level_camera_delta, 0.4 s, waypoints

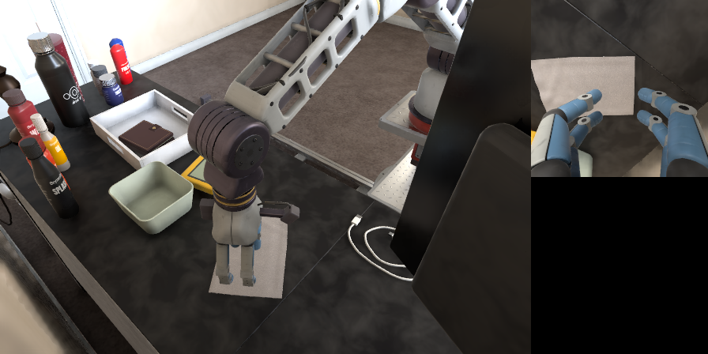R -54 523 354, -1 100 -1, -11 -1 -99, 51, tips 18 -32 146, 18 35 147, -18 35 147, -18 -34 147. Camera 590, -2 69 73, 100 3 0

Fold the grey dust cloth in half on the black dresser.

R503518490500500500482t500510500i500490500m500490500r500510500
